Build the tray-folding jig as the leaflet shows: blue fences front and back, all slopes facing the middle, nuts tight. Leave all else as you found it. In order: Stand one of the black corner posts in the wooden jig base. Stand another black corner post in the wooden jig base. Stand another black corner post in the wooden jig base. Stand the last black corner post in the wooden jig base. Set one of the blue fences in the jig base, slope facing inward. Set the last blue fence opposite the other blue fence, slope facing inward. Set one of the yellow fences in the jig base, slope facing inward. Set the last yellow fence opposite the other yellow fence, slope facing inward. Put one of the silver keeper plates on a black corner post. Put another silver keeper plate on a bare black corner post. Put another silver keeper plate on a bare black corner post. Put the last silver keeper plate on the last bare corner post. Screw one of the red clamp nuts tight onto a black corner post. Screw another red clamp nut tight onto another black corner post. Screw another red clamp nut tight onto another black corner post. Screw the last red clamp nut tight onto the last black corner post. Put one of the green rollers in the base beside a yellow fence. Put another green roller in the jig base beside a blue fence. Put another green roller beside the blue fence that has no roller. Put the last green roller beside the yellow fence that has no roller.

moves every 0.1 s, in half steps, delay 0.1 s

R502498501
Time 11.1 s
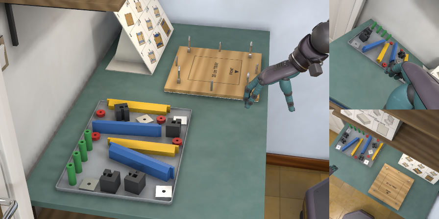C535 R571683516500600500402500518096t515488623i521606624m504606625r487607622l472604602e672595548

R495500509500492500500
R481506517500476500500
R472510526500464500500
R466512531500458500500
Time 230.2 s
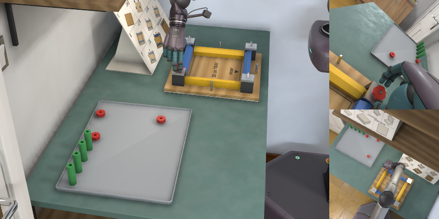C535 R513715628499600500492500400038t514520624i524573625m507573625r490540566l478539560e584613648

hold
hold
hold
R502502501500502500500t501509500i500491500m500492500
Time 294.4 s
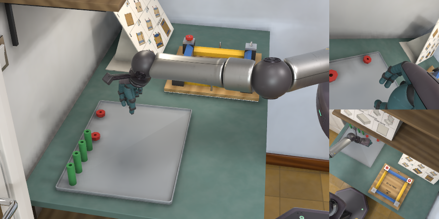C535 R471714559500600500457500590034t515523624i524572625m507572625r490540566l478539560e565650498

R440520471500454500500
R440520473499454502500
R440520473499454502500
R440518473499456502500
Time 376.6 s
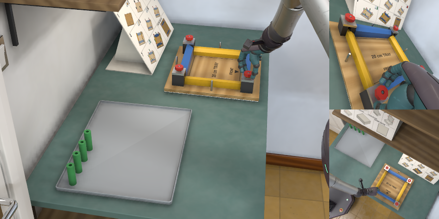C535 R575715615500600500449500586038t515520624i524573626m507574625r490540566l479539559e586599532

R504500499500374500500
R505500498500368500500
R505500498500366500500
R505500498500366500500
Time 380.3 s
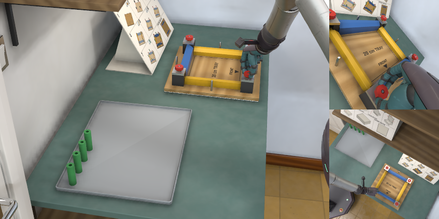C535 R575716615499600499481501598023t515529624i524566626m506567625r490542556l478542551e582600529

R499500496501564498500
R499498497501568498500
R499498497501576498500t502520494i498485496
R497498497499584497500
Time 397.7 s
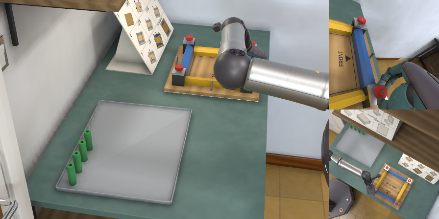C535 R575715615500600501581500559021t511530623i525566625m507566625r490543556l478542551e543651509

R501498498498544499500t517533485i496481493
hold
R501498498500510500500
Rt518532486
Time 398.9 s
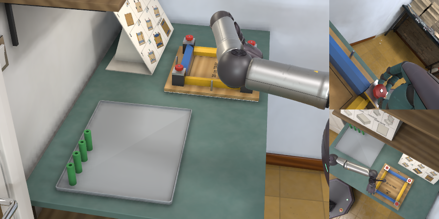C535 R575715615500600500599500510019t510531623i526567625m504563624r490543556l478542551e547657521

Rt520530487i494480493m501490496
hold
R501498503499520502500
R500498506501548503500e527510552
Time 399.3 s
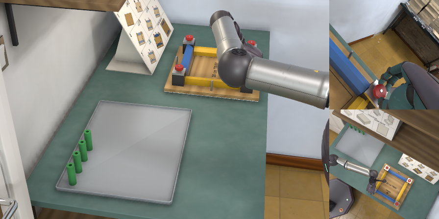C535 R575715615500600500600500509019t511531623i523568625m505562624r490543556l478542551e547657521

R501498509502558501500t518528487m500494497
R502498511500544500500
hold
Rt519526489
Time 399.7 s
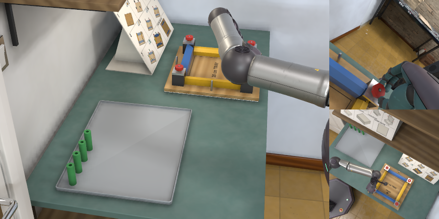C535 R574715614500600500599500484016t510533623i522568625m505560623r490543556l478542551e551658528

Ri499478492m500495498
hold
Rt513520493i498483495m500497499
Rt505506499i498494499m500499500
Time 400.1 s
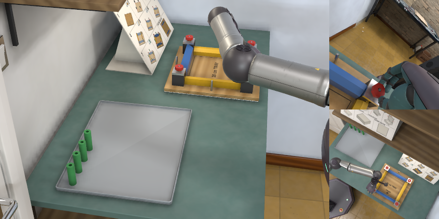C535 R574715614500600499598500480015t510533623i524568625m505559623r490543556l478542551e552658529

Rt500499500i499501500m500502500
Rt501497500i499503500m500504500
R503498510t502495500i499505500m500506500
Rt505487501i500510500m501513502r500498504l500499504
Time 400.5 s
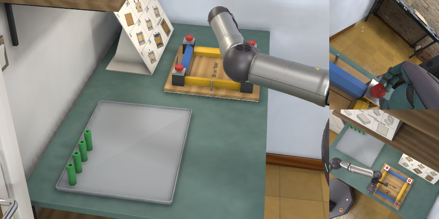C535 R574715614500600499598500480020t508531623i522571626m504562623r490543556l478542551e552658530

Rt507486501i501508500m501514502r500499504l500499503
Rt506490501i502501499m502510501r500498507l501498506
Rt503497501m501503501l500500503
Rt500501501i501496500m501499501r500500504l500500503
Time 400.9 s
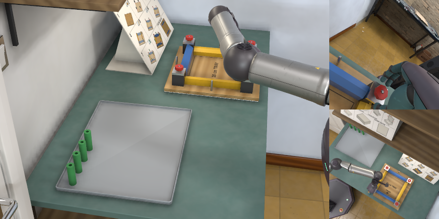C535 R575715616500600500598500480044t515517624i523577625m506576625r490541561l478540555e552658531

Rm500498500r500500502l500500502
Rr500500502
R501492498t500501500
R498472495502498501500r500500502l500500501
R489452490502492501500
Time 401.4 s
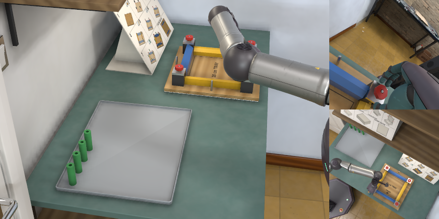C535 R574715616500600500598500480040t515519625i524574626m506574625r490541565l478540558e552658530

R469450474500480500500
R446464460500466500500l501499501
R431482449500456500500
R424492444500452500500
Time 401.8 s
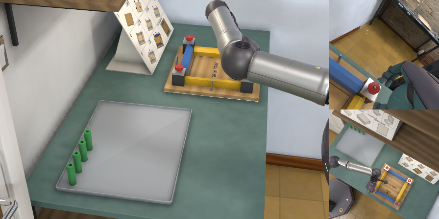C535 R570708613500600500599500489040t515519625i524574626m506574625r490541566l478540559e549654524

R424496444500452500500e465500405
R425498447501452498500
R425498447500452500500
R423498446500452500500
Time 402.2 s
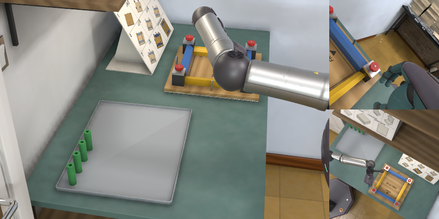C535 R557708603500600500598500517040t515519625i524574626m506574625r490541566l479539560e543653508

R424498444500454500500
R424498444500452500500e488498418
R423498446500452500500
R423500446500452500500
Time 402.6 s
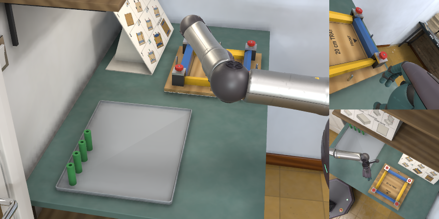C535 R544707594500600500590500544040t515519625i524574626m506574625r490541566l479539560e540652493

R423500446502452501500
R423500446500452500500
R425498447500452500500
R425498447500452500500
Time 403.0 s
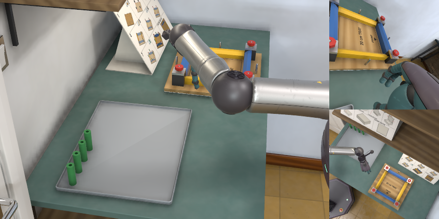C535 R530707585500600500574500568040t515519625i524574626m506574625r490541566l479539560e540650480

R425498447500452500500e508494441
R423498446500454500500
R423500448500454500500
R423500448499452502500
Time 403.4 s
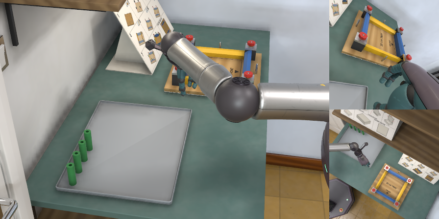C535 R517707576500600500552500585040t515519625i524574626m506574625r490541566l479539560e541649470

R425500448499452502500
R425498447499452502500
R425498447500452500500e512486466
R425498448502452501500e510490470
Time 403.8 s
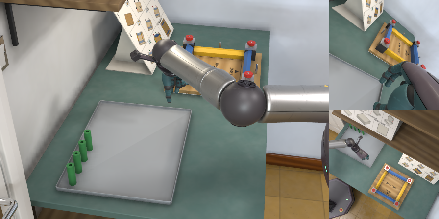C535 R504707567500600500526500596040t515519625i524574626m506574625r490541566l479539560e543646463

R423500448500452500500e508492477
R425498448499452502500
R425498447499452502500
R425498447499452502500
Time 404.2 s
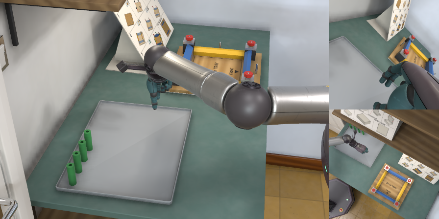C535 R491707558501600500498500600040t515519625i524574626m506574625r490541566l479539560e545644459

R425498448500452500500
R423498448500452500500
R423498448499452502500
R425498448499452502500
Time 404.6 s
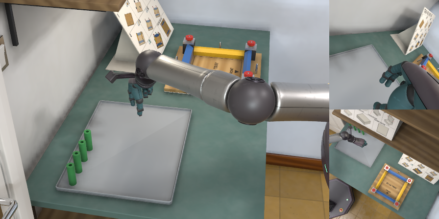C535 R478707549501600500470500595040t515519625i524574626m506574625r490541566l479539560e546640458

R427498449499452502500e499488515
R425498448499452502500
R425498448499452502500
R425498448499452502500
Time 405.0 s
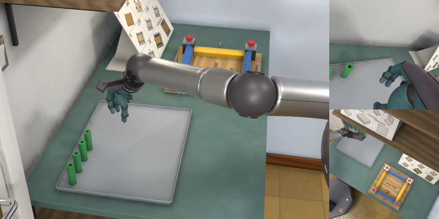C535 R464707540500600500445500583040t515519625i524574626m506574625r490541566l479539560e546637460

R425498448499452502500
R425498448500452500500
R425502448500452500500
R429510450499454502500
